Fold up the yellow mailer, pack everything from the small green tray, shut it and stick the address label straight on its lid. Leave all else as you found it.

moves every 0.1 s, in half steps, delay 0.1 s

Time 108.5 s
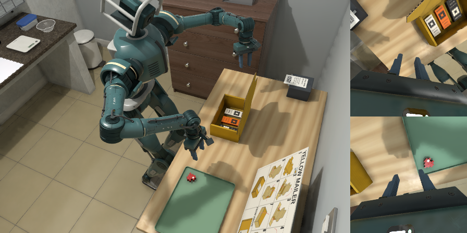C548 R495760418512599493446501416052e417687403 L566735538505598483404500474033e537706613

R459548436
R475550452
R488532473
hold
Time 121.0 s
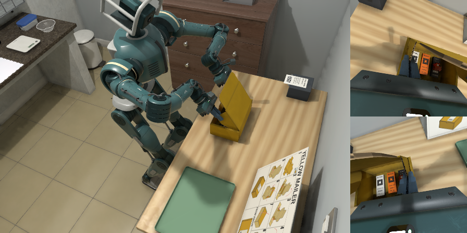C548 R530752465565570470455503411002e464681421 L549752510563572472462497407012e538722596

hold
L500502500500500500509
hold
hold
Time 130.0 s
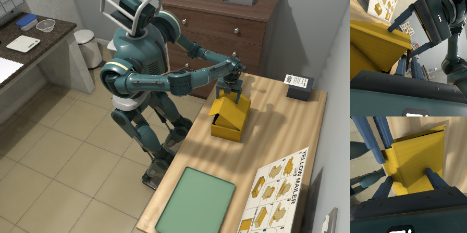C548 R538752495494600503592506461088e485678449 L536749510462500408437427526020e503759612

L515502526503504508500
L526502549503502503497
L543504552511496505500
L561504540522492510490
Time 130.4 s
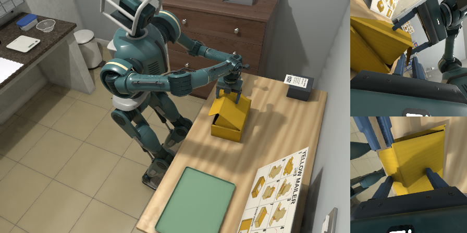C548 R539752495494600503592506461088e485678449 L541750518461503408440423523017e504756616

L582506517537486516500
L596510495551480523497
L602512482557478525500
L599516474557478523495
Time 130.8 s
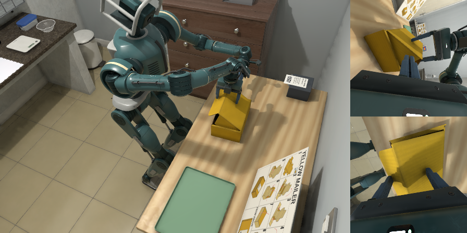C548 R539752495494600503592506461088e485678449 L561752519470528409453413488002e518746614

L584528454556480523500
L565538433551480523500
L541548418542484519500
L518554414532488512500e531478411
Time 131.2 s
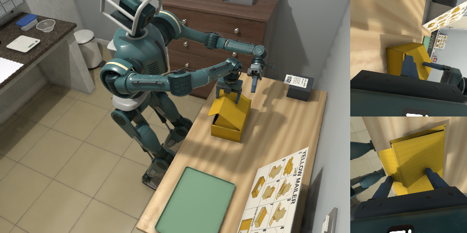C548 R539752495494600503592506461088e485678449 L575759506474555421472417451000e531737597

L495558419519492506500e511496431
L476556430e498514451
L467542457
L469522482
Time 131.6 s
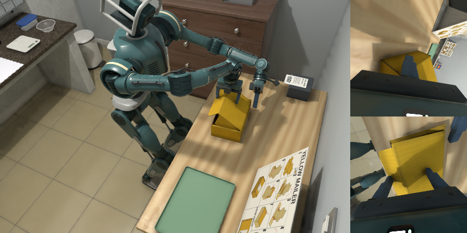C548 R539752495494600503592506461088e485678449 L572770492475561425476421444000e532738586

L479508497500500500500
hold
hold
hold
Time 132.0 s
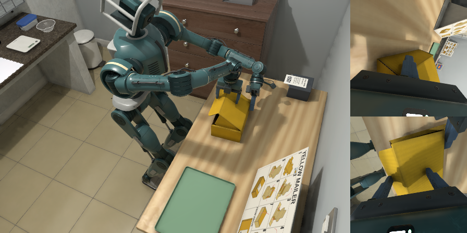C548 R538752495494600503592506461088e485678449 L569771492475561425476421443000e531739587

R508506497495500487486
R514508493489500475473
R517510492487500470500
R517512492487500470500e493472506
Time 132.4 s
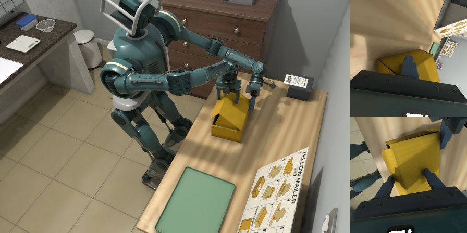C548 R541753494509600496591491461070e484675448 L569771492475561425476421443000e531739587

R506520496487500470500
R496528500485500469497
R493530501484500467500
R492530503487500470500
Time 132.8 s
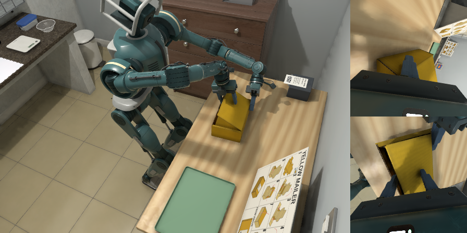C548 R541758494532594486586465463060e483669451 L569771492475561425476421444000e531739587

R495518502493500482500
R497508501
Re501496507
hold
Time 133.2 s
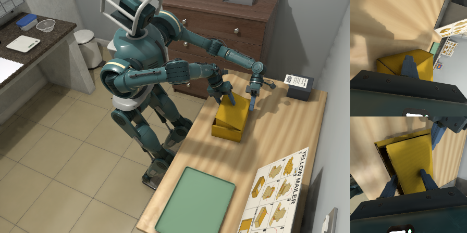C548 R540760495540590483583457464060e483667454 L569771492475561425476421444000e531739587

hold
hold
R500504500
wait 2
R493504501505500513512
R487506505510500526522
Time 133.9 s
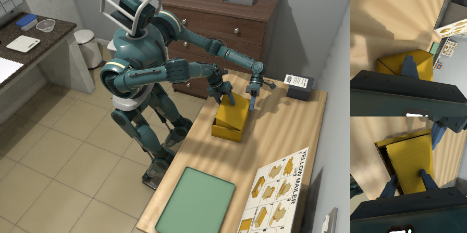C548 R539760495537592484584460464066e483668453 L569771492475561425476421444000e531739587

R487506505512500532500
R487506505514500532512
R489512506516500533500
R489520506515500531500 L503498503
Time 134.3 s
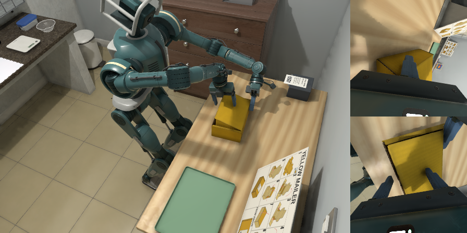C548 R537761496515599493591483461086e484674449 L569771491475561425476421444000e531739587

R489526504512500527500 L514484517
R491524505510500522500 L528466535500500500510
R494516504505500513500 L533448554500500500507
R497504503502500505495 L527436567500500500517
